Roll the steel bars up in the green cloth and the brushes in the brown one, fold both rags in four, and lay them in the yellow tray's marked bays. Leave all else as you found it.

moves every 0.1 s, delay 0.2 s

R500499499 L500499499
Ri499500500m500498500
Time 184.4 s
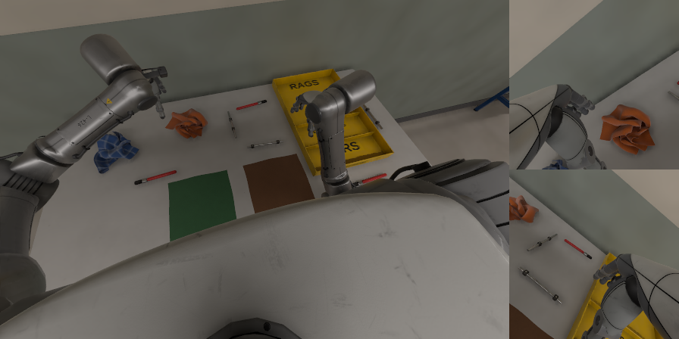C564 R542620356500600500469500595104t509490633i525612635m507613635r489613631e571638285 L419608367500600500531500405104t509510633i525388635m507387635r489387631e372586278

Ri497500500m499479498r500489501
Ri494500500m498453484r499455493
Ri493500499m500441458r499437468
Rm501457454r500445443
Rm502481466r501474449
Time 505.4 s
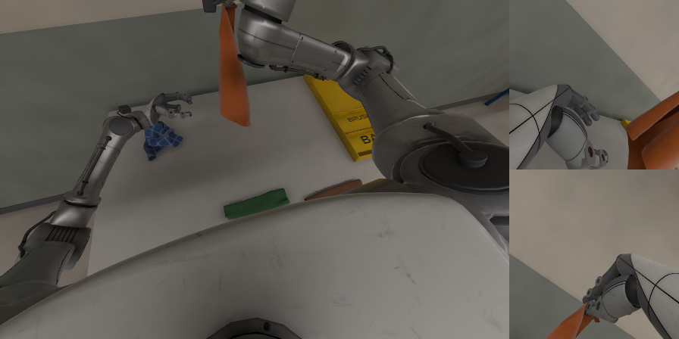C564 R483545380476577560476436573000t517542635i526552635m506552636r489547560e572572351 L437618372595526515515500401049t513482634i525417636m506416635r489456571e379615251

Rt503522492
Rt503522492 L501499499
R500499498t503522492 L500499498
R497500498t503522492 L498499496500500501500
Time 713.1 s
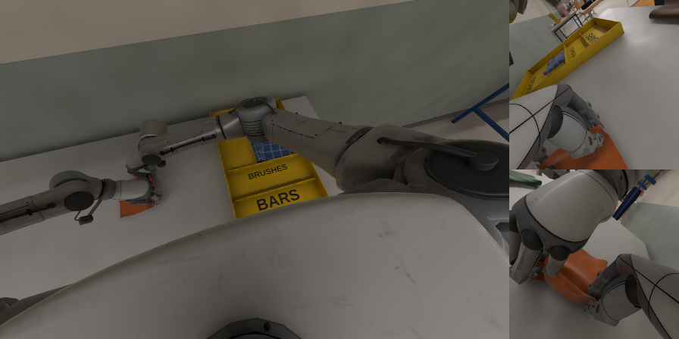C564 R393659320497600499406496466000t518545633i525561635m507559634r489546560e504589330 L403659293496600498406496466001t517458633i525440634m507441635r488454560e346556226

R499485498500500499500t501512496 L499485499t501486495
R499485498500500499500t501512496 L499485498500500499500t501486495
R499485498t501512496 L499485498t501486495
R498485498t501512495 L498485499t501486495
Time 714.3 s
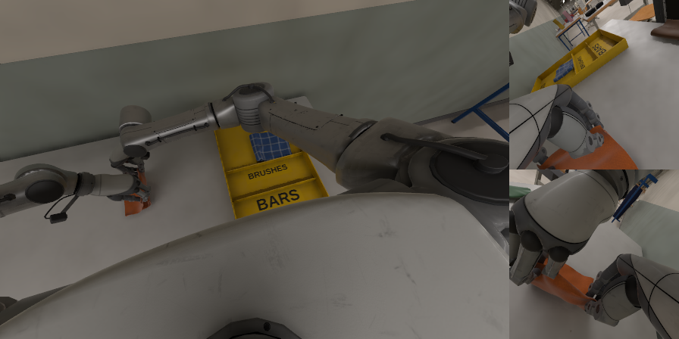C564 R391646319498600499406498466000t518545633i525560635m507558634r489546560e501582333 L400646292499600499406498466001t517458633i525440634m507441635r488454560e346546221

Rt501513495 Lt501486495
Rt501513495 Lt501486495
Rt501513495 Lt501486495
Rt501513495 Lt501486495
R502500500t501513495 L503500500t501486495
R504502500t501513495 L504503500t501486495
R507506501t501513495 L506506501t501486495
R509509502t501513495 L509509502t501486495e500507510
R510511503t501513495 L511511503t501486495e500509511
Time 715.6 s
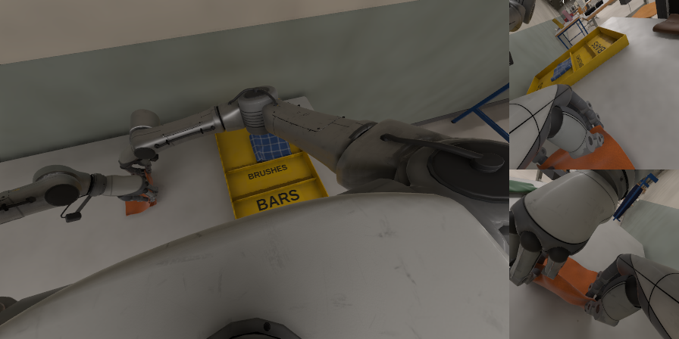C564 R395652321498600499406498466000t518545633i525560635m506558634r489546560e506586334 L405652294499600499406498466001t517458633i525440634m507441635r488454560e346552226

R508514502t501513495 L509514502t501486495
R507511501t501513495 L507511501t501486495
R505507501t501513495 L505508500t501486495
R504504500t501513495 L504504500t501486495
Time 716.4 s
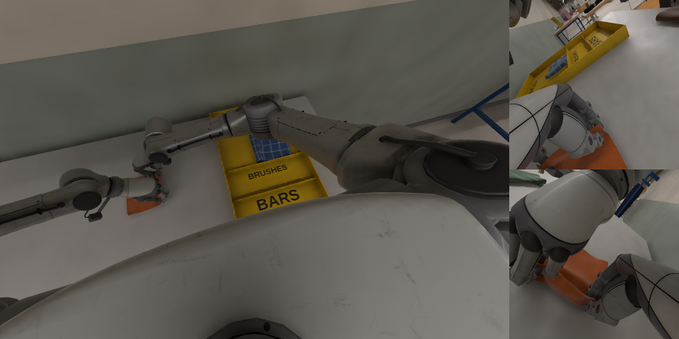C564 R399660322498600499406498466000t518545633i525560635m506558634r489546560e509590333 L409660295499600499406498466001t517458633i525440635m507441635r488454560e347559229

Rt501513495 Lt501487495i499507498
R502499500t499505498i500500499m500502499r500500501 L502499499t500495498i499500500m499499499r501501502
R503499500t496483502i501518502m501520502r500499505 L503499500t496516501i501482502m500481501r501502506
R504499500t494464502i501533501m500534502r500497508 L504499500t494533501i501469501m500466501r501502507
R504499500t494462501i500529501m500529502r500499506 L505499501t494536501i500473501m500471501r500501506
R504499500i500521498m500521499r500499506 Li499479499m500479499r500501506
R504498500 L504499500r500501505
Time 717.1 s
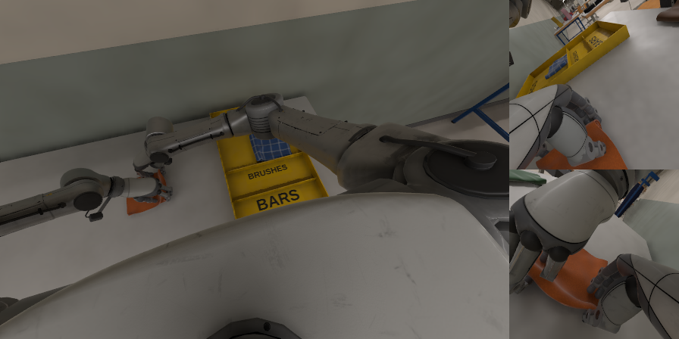C564 R400660322498600499406498466056t513516635i526588637m507588636r489544567e509590333 L410660296499600499406498466056t513485635i526413636m507412636r489456567e347560229

R505497501i500504499r500499503 L504498500i500494499
R505497501 L505497500
R504496500 L504496501
R502495499 L503495500
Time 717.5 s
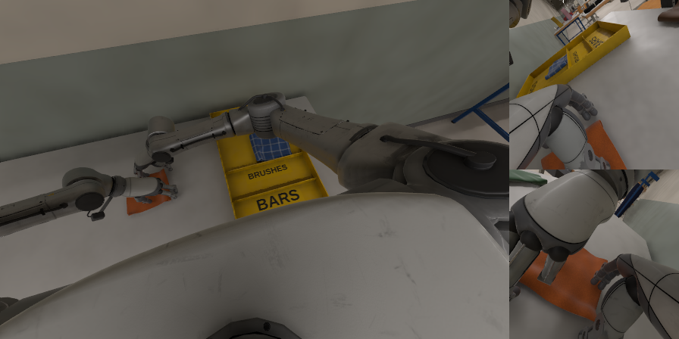C564 R401660323498600499406498466075t511505634i526597635m507597635r489543571e511590334 L411660296499600499406498466076t511495634i525403635m507403635r489457571e347560230

R501493499e498494502 L502494500
R502493499e498494503 L501493499
R501493499 L501493499
R500493499 L500493499
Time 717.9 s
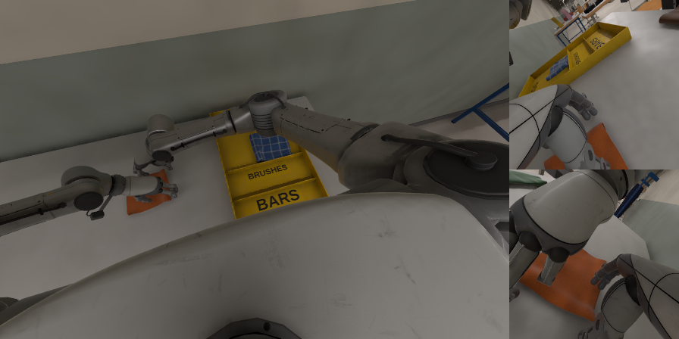C564 R402658323498600499406498466075t511505634i526596635m507597635r489543571e511588336 L411658296499600499406498466076t511495634i525403635m507403635r489457572e347559230

R498493498 L498494498
R497494498 L497494498
R496495498 L497495498
R496496497 L496496498
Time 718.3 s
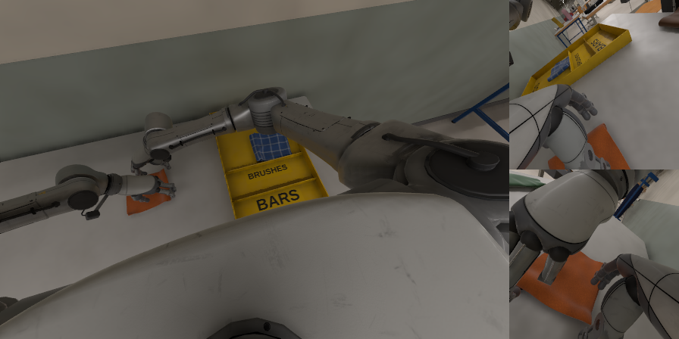C564 R400655323498600499406498466075t511505634i526596635m507597635r489543571e510587336 L410655296499600499406499466076t511495634i525403635m507403635r489457572e346557228

R496497497 L496498497
R496498497 L496498497
R496499497 L496499497
R497499497 L496499498
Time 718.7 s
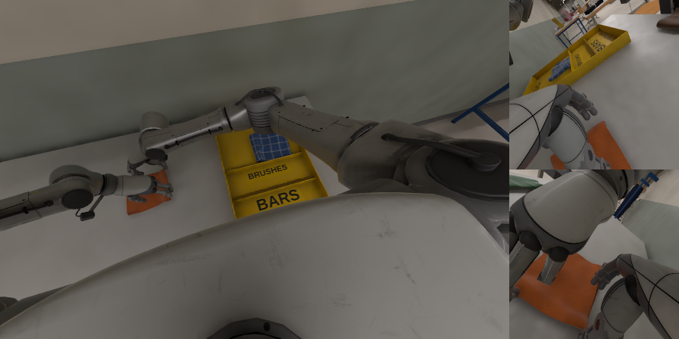C564 R398654322498600499406498466075t511505634i526596635m507597635r489543571e508587335 L408654295499600499406499466076t511495634i525403635m507403635r489457572e346555227

R498499498
R499499499 L499499499
R499499499 L499499498
hold
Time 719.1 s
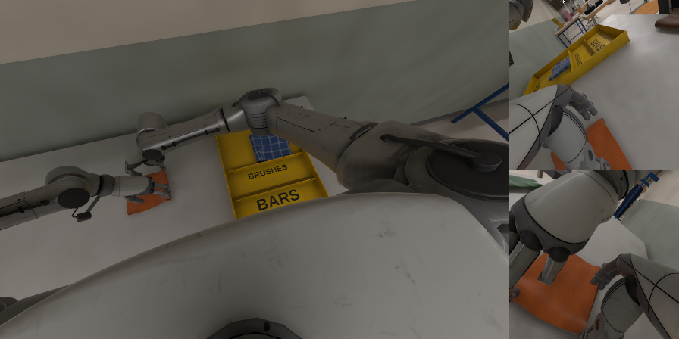C564 R397655321498600499406498466075t511505634i526596635m507597635r489543571e507587334 L406654295499600499406499466076t511495634i525403635m507403635r489457572e346554227

R501498498
hold
hold
hold
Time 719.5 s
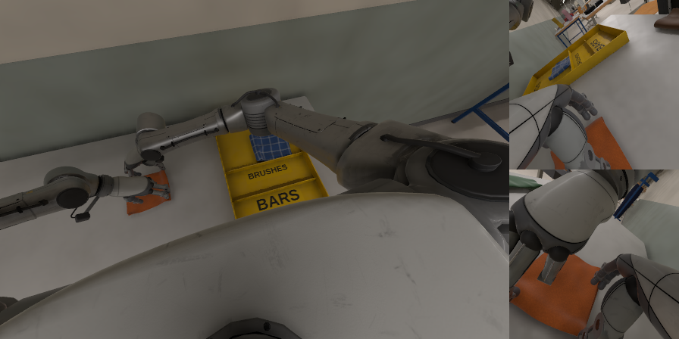C564 R396654321498600499406498466075t511505634i526596635m507597635r489543571e506586334 L406654294499600499406498466076t511495634i525403635m507403635r489457572e346554226

R501499499
Rt500502500i500498500m500499500 Lt500499500i500502500m500501500
R502499499t501505500i500495500m500495500 L502499500t501496500i500505500m500505500
R503499500t501508500i500491500m500492500 L503499500t501492500i500508500m500508500
R505500501500500501500t502510500i500490500m500490500 L505500501500500501500t502490500i500510500m500510500
R506500501t502511500i500489500m500489500 L507500501t502489500i500511500m500511500
R507500501500500501500t502510500i500495500m500489500 L508500501t502489500i500510500m500511500
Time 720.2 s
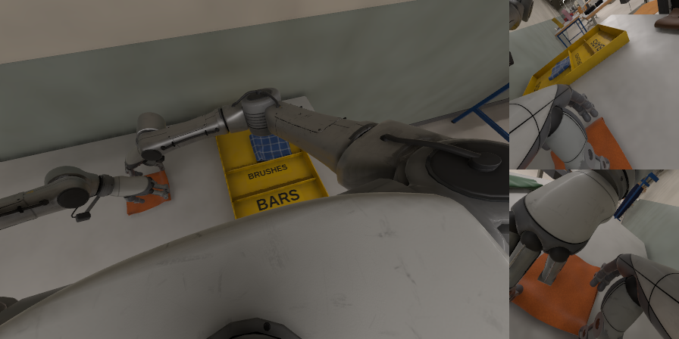C564 R397655321498600499406498466060t512513634i526588635m507589635r489543571e507587334 L406655295498600499406498466061t512488634i525411635m507410635r489457572e346555227

R507499502499500501500t500503500i500495500m500495500 L508499501500500501500i500505500m500505500
R507499502499500501500t500502500i500496500m500496500 L508500502t500498500i500503500m500504500
R507500501500500502500i500499500m500499500 L508500502m500501500
R508500501t501510499i500496500m500494499r500500498 L508500502t500494499i500505499m500505499r500500498
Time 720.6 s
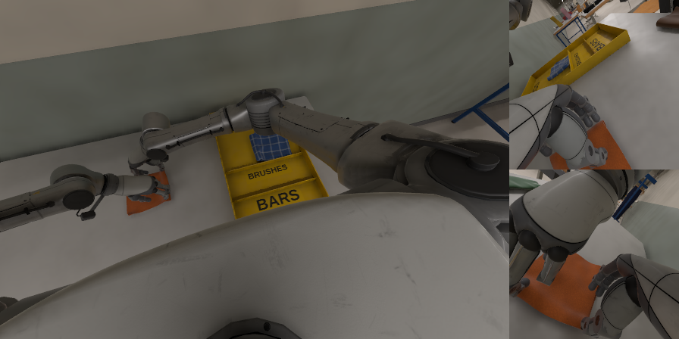C564 R399655322497600498406496466044t514520634i526580635m507580635r489543571e510588335 L409655295497600499406497466042t514478634i525420635m507420635r489457572e346557228

R508500502499500501500t500501500i500499500m500499500r500500501 L508499501500500501500t500499500i500501500m500501500r500499500
R507499502499500501500t500503500i500498500m500498500r500500501 L508499501t500494500i500502500m500503500r500500499
R507500501t499497500i500501500m500502500r500500501 L508500502t500502501i500498501m500498501r500500501
R507500501500500501500m500502500 L508500502500500501500t500501500
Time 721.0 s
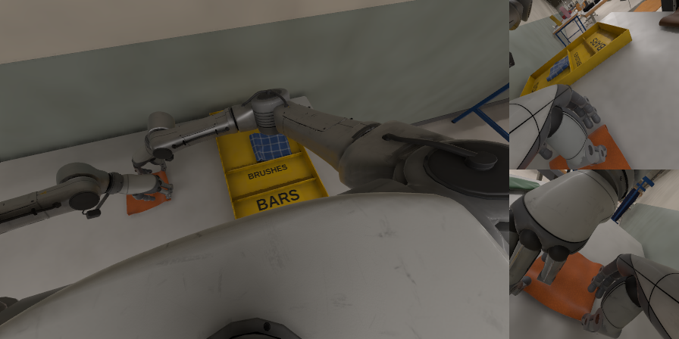C564 R402655323495600498406494466037t514524634i526578635m507577635r489543572e513589337 L412655296496600499406496466037t514476634i525422635m507423635r489456571e346558230

R507500501499500502500 L507500501
R505499501 L506499500
R504499500 L505499500
hold
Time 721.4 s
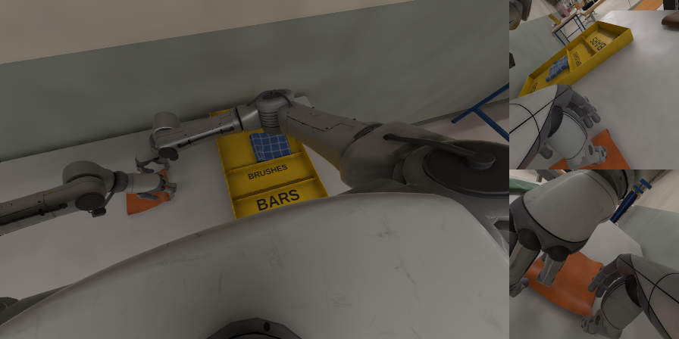C564 R404655324493600497406492466040t514523634i526579635m507579635r489543571e516590337 L414655297495600499406495467039t514477634i525421636m507421636r489457571e347560231

R502499500 L502500500
hold
hold
R501500499 L502500499
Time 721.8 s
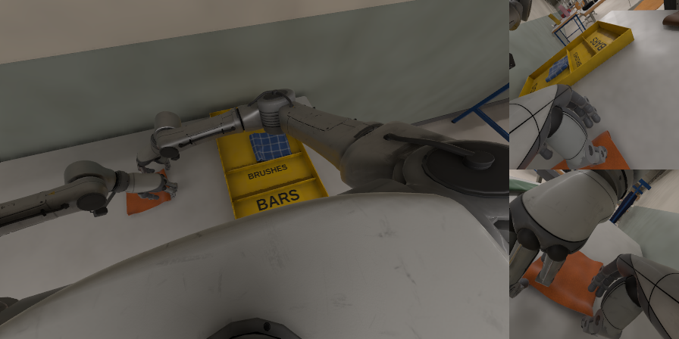C564 R404655324493600497406492466040t514523634i526579635m507579635r489543571e517590338 L415655298496600499406495466039t514477634i525421636m507421636r489457571e347561231

R501502499 L502502499
R501504499 L501504499
R502506499 L501506499
R502507499 L501507499
R501508499 L501508499
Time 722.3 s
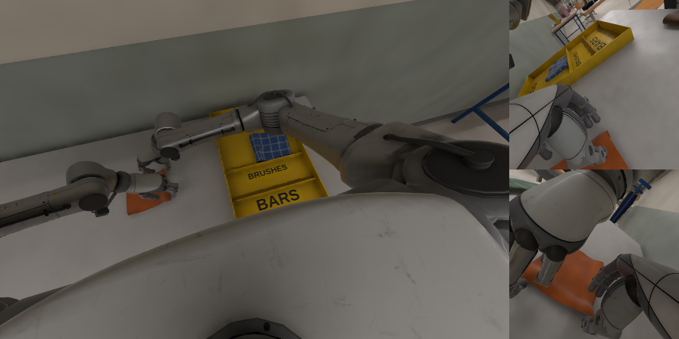C564 R404657324493600497406492466040t514523634i526579635m507579635r489543571e517591337 L415657297496600499406495466039t514477634i525421636m507421636r489457571e347562231

R501507499 L501507500
R501506499 L501507500
R502505499 L502505499
R502503499 L502503499
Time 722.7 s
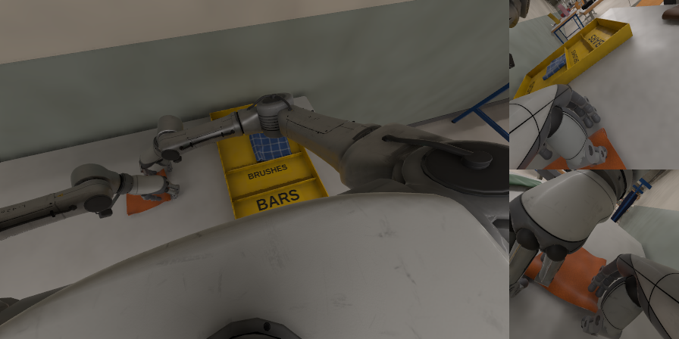C564 R404660324493600497406492466040t514523634i526579635m507579635r489543571e516593336 L415660298496600499406495466039t514477634i525421636m507421636r489457571e348565232

hold
hold
R500500499500500501500i500499500m500499500 L500501499499500501500t500498500i500502500m500502500
R499500499500500502500t501504500i500495500m500495500 L499501498499500502500t501495501i500506500m500505500
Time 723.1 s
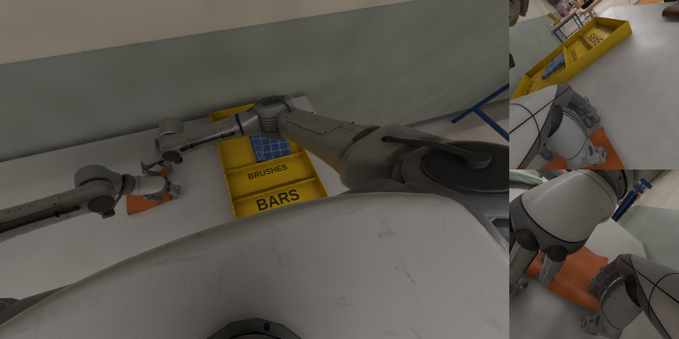C564 R404662324493600497406492466040t514523634i526579635m507579635r489543571e516593336 L415662298496600499406495467040t514477634i525422636m507421636r489457571e348565232

R499500499t501508500i500492500m500492500 L498501498499500502500m500505500
R498501498499500502500t502511500i500490500m500490500 L497501498t501495500i500506500m500506500
R497501498499500502500t502510501i500490500m500490500 L497501498500500502500t501494500i500505500m500505500
R498501498499500503500t501508501i500495500m500495500 L497501498t501490498i500505499m500504499r500500499
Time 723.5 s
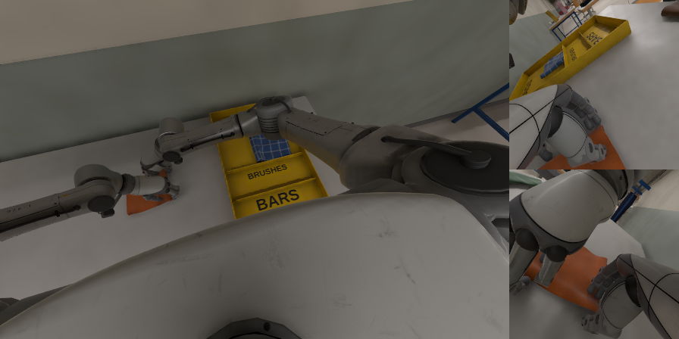C564 R403662324491600497406490466027t515528634i526571635m507571635r489543571e516594335 L414662297494600498406493467030t515473635i526426636m507427636r489457571e347565232

R498501498t500502500i500496500m500497500 L498501498499500502500t502480494i499511497m499508496r500500497
R499501498499501503500t501504500 L498501498t503475491i498514496m499512495
R498502498499501504500t501514496i499493498m499493498r500500498 Lt501484495i499509498m499508497r500500497
R499501498499500504500t503526491i498488496m499488495r500500497 Lt499496499i500503500m500503500r500500497
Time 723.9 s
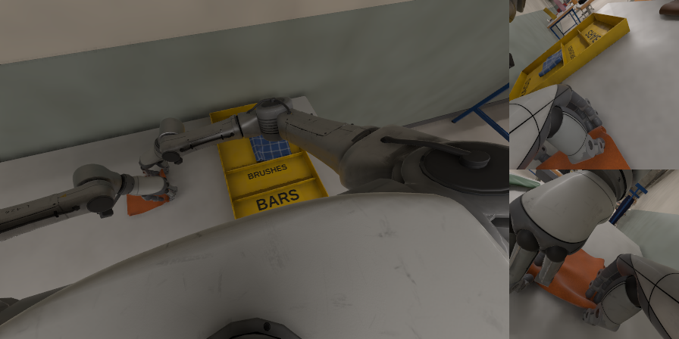C564 R402661323488599496407487467016t516533634i526565635m507565635r489543571e516594335 L412662297492600497406491467005t518456630i525436634m506435633r489457569e347565232

R499501498499500503500t503525490i498488496m499488495r500500497 Lt498501501i500501500m500500501r500500497
R500499499499500502500t501512495i499493498m500494498r500500497 Lt498503502r500500497
Rt500507498i499495499m500497499r500500497 Lt498504502i500501500m500500501r500499497
Rt500504499i499497499m500498500r500500497 Lt498505502i500500501r500499497
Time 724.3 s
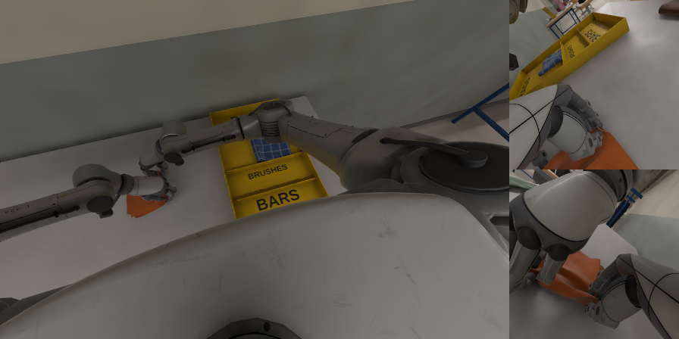C564 R401662323484599494407483467001t518543632i525561635m506560633r489543568e517596334 L412662297492600497406491467003t518456631i525436634m506436633r489457565e348565232

Rt499502500m500499500r500500497 Lt499505502m500499501
Rt499501500i500498499r500501497 Lr500499501
Rt499500500i500499500m500500501 Lr500500503
Rt499499500r500501499 Lt499503501
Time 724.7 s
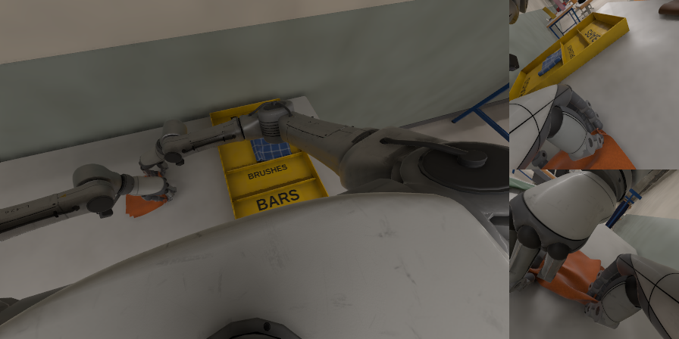C564 R401662323484599494407483467002t517542633i525561634m506560634r489544564e517596334 L412662297492600497406491467007t517460633i525437635m506435635r489455563e347565232

Rt500501500r500500502 Lt499501500m500501500r500501503
R501499499t500507498i500496499m500497498 Lt500495499i500503499m500504499r500500501
R501498499t501513496i499493498m500494497r500501500 L501499500t501489497i500506498m500507498r500500499
Rt501513496i499492498m500494497r500501498 Lt501488496i499507498r500500497
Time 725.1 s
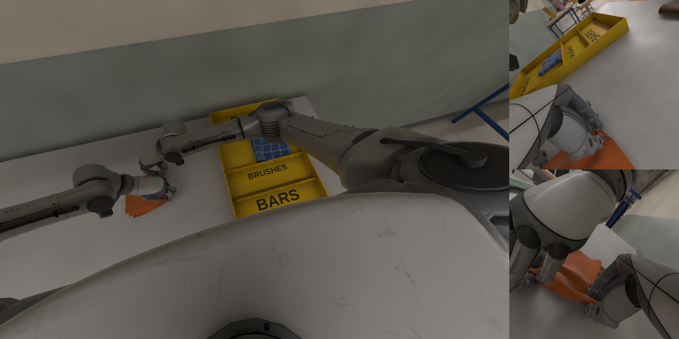C564 R401662323484599494407483467002t517542633i525560635m506559635r489544565e517596334 L412662297492600497406491467007t517459633i525437635m506436634r489456567e347565232

Rt501513495r500501497 Lt500489496m500505498r500500497
Rt501513495m499494497r500501497 L502499499t500490496i499506498m500505498r500499497
Rt501514495i498492497m499493497 Lt500490496r500499497
Rt501514495 Lt500490496m500505498
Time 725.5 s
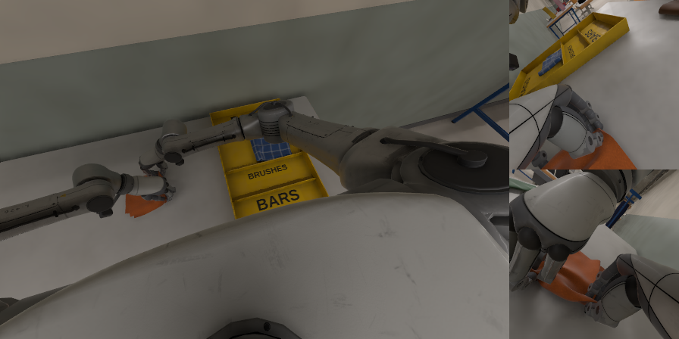C564 R401662323484599494407483467001t517542633i525559635m507559634r489546562e517596334 L412662297492600497406491467001t518456632i525439635m506439634r489455563e348565232

Rt501514495 Lt500489496i499506498r499499498
Rt501514495i499492497 Lt500489496
R501496499501499499500t501514495 L501496499500499500500t500489496
R500492499501498497500t501514495r500501499 L500492499500498500500t500489496i499507498r500499500
R498487498502498495500t501514495 L499488499500498500500t500489496
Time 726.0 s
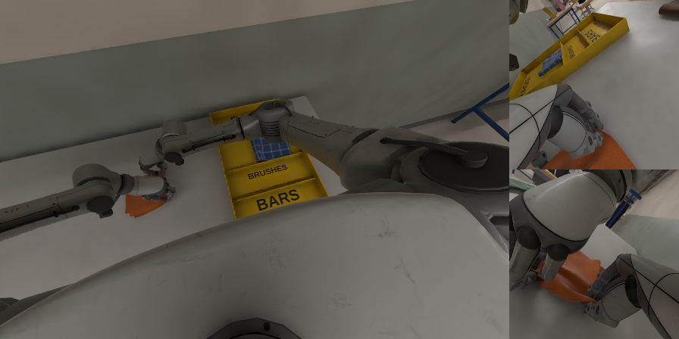C564 R401661323484599494407484467000t517542633i525559635m506558634r489546561e517596334 L412661297492600497406491466001t518456632i525439635m507439634r489454560e347564232

R497483498502498495500t501514495 L498484498501497500500t500489496
R496480497502498495500t501514495e486479504 L496481498501498499500t501489496m499506498
R495479496502498496500t501514495 L496480497t501489496
R494478496t501514495 L494479497500499499500t501488496
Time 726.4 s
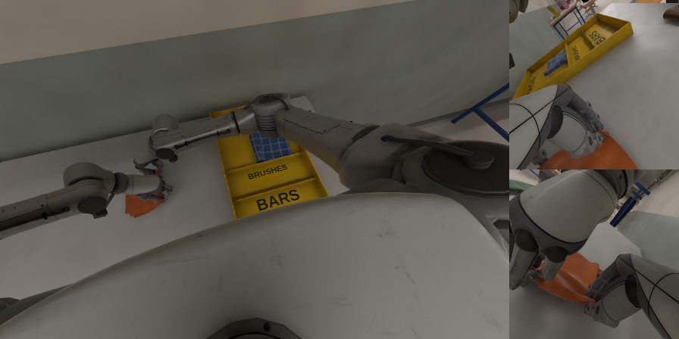C564 R400655323491600497407491464000t517542633i526559635m506558634r489547560e513589336 L411655296492600497407492463000t518456632i525439635m507440634r489453560e347560229

R494479496500500498500t501514495 L494479496500499498500t501488496
R494478497500500498500t501514495 L493479496t501488496
R493478496501500498500t501514495 L493479497501500498500t501488496
R493478496t501514495 L494479497t501488495i499507497
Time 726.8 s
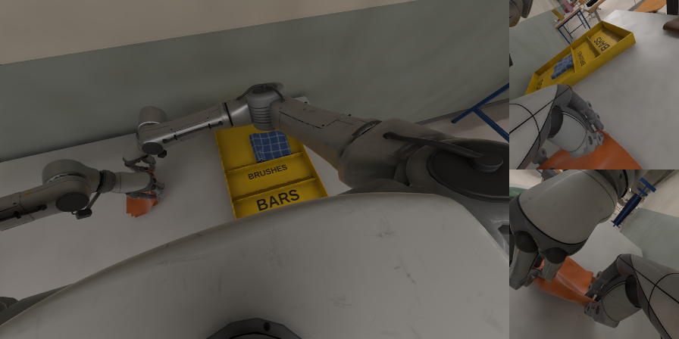C564 R397647321495600498407494463000t517542633i526559635m506558634r489547560e508583337 L408647295495600498408494462000t518456633i525439635m506440634r489453560e346552225

R494478496501500499500t501514495 L495478497t501488495
R495478497t501514495 L495478497500500499500t501488495m500506497
R496477497t501514495 L496478497t501488496
R497478498500500499500t501514495 L497478498500500499500t501488496
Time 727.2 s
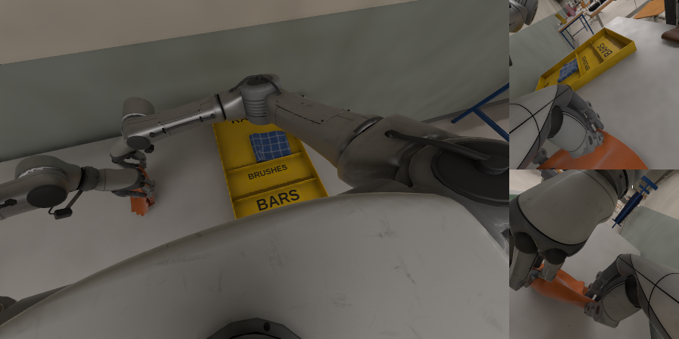C564 R394638320497600499407496463000t517542633i526559635m506558634r489547560e505578337 L405638294497600499408496462000t518456633i526439635m506440634r489453560e346544221

R497477498t501514495 L497478498t501488496
R497478497t501514495 L497478498t501488496
R498478498t501514495e493484502 L498478498500500499500t501488496
R499478499501500499500t501514495e494483502 L499478499t501488495
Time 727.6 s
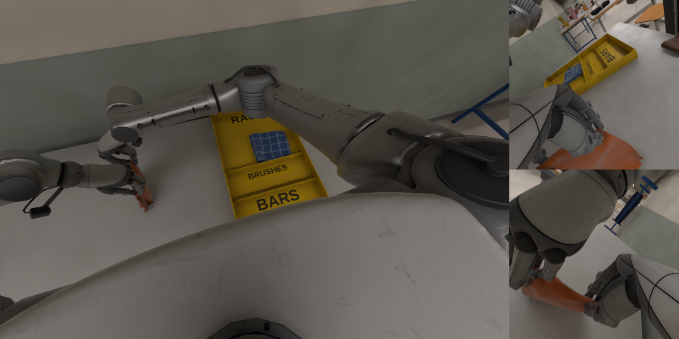C564 R392629319498600499407497463000t517542633i526559635m506558634r489547560e503573338 L403629293497600499407497462000t518456633i526439635m506440634r489453560e346537218

R501477499t501514495 L501479499t501488495
R505478500501500500500t501514495 L505479501501500500500t501488495
R508479502t501514495 L508479501t501488496i498508498
R511480502501500500500t501514495 L510480502501500500500t501488496
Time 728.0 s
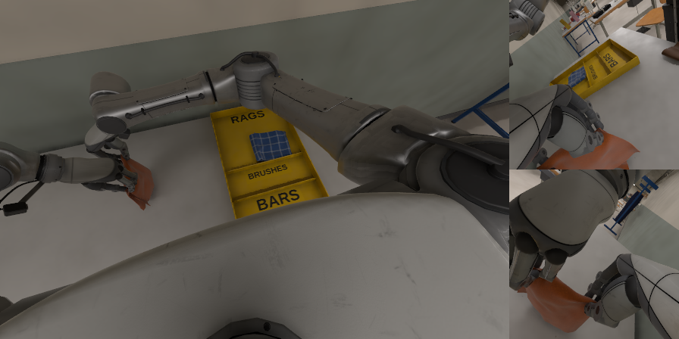C564 R392620320498600500407498463000t517542633i526559635m506558634r489547560e503566340 L403620293498600500407498462000t518456633i526439635m506440634r489453560e347531215

R511480502502500499500t501514495 L511480503502500500500t501488495
R510481502t501514495 L511482503t501487495
R509483502501500500500t501514495 L510483502t501487495m500507497
R508487501t501514495 L507487501501500499500t501487495
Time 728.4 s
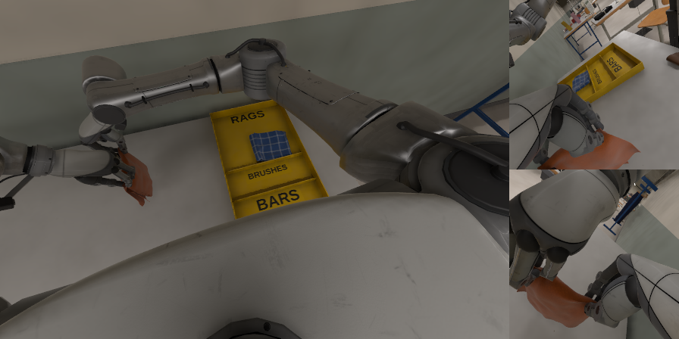C564 R395612321499600502407500463000t517542633i526559635m506558634r489547560e506562343 L407612295498600502407499462000t518456633i525440635m506440634r489453560e347529214

R506491501501500500500t501514495 L505491501t501487495e499506498
R503495500t501514495 L503495500t501487495e499508499
Rt501514495 Lt501487495
R501499499t501514495 Lt501487495
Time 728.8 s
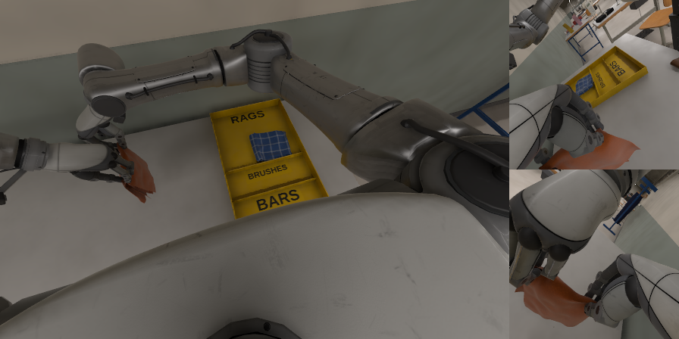C564 R397608322498600503407500463000t517542633i526559635m506558634r489547560e508560345 L409608295499600503407500462000t517456633i525440635m507441634r489453560e347529213

Rt501514495 L502499500t501487495
Rt501514495 Lt501487495
Rt501514495 Lt501487495
Rt501514495 Lt501487495
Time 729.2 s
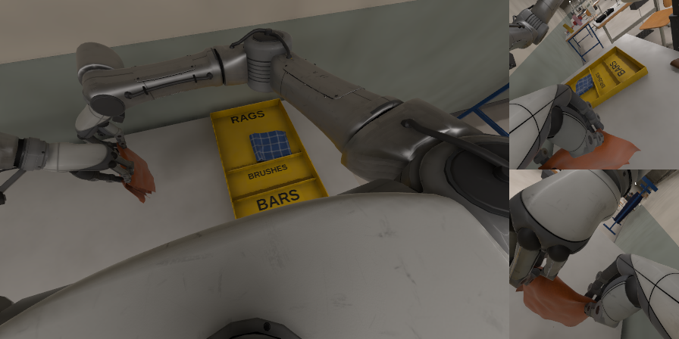C564 R397608321499600503407500463000t517542633i526559635m506558634r489547560e508560345 L409608295499600503407500462000t517456633i525440635m507441634r489453560e347529214

Rt501514495 Lt501487495
Rt501514495 Lt501487495
Rt501514495 Lt501487495
Rt501514495 Lt501487495
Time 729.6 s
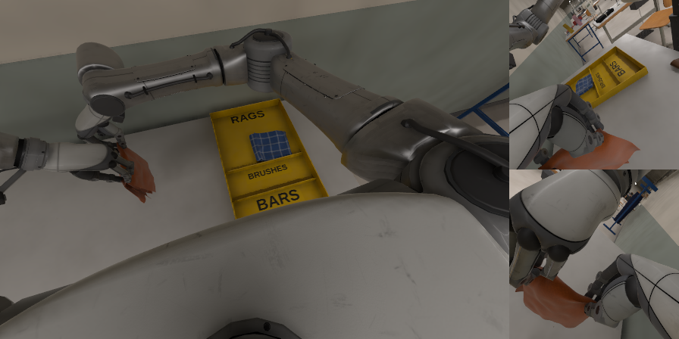C564 R397608322499600503407500463000t517542633i526559635m506558634r489547560e508560345 L409608295499600503407500462000t517456633i525440635m507441634r489453560e347529214

Rt501514495 Lt501487495
Rt501514495 Lt501487495
R503498501t501514495 L503499501t501487495
R506498505t501514495 L506499505501500501500t501487495
R511498510501500500500t501514495 L510499510t501487495
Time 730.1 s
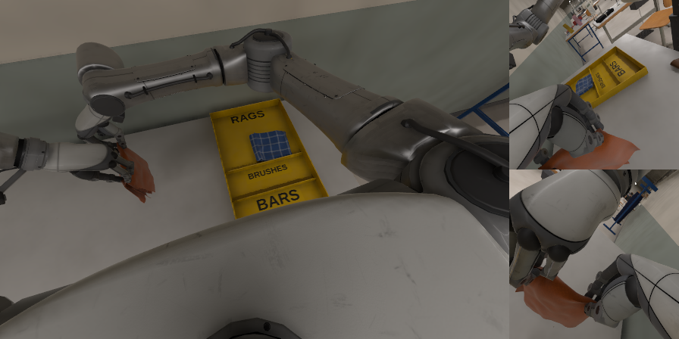C564 R397608322499600503407500463000t517542633i526559635m506558634r489547560e508559345 L409608295499600503407500462000t517456633i525440635m507441634r489453560e347530214

R515499516t501514495 L514498515501501501500t501487495
R517498519501500501500t501514495 L517498518t501487495
R518498520501500501500t501514495 L518498520502500500500t501487495
R519498521t501514495 L518498521502500500500t501487495
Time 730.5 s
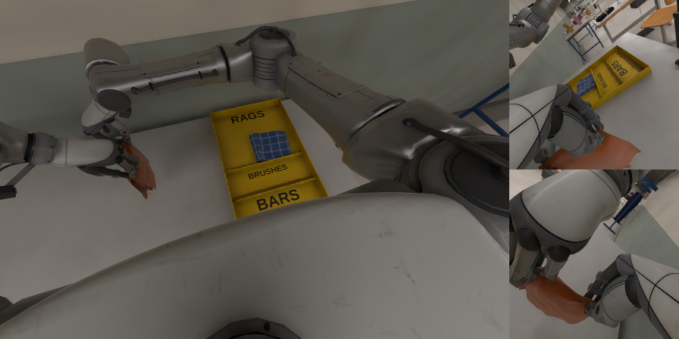C564 R402608327498600504407500463000t517542633i526559635m506558634r489547560e513559348 L413608301498600504407500463000t517456633i525440635m507441634r489453560e346535221

R519498521501501500500t501514495e516497507 L518498520502500501500t501487495
R519498521502501500500t501514495e517495507 L518499520502500501500t501487495
R519498521502500500500t501514495 L519498520t501487495
R519499521502500500500t501514495 L519498520502500501500t501487495
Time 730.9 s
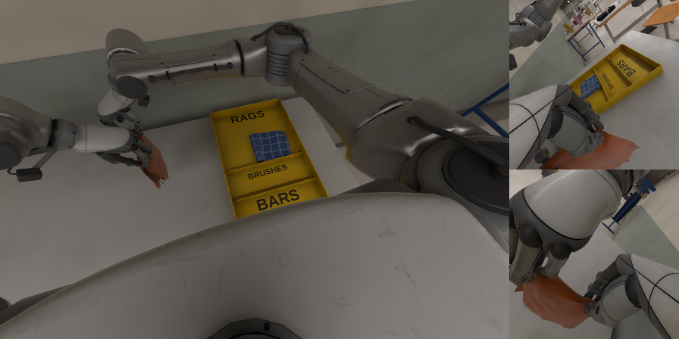C564 R409608336497600506407500463000t517542633i526559635m506558634r489547560e521559351 L420608309497600506407500463000t517456633i525440635m507441634r489453560e346542232

R519498521t501514495 L518498521t501487495
R519498521501500501500t501514495 L518498521502501501500t501487495
R519498521501500501500t501514495 L518498520502501500500t501487495
R519499520502500501500t501514495 L519498520503500500500t501487495
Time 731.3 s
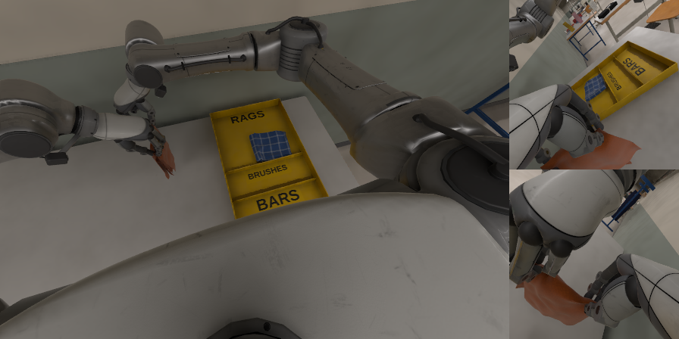C564 R416607345497600508407500463000t517542633i526559635m506558634r489547560e529558353 L427607319496600507407499463000t517456633i525440635m507441634r489453560e347548244

R520499519t501514495 L520499519503500501500t501487495
R521499519502501500500t501514495 L521500519503500501500t501487495
R521499519502501500500t501514495 L522499519503500501500t501487495
R521499519503500501500t501514495 L521499518t501487495
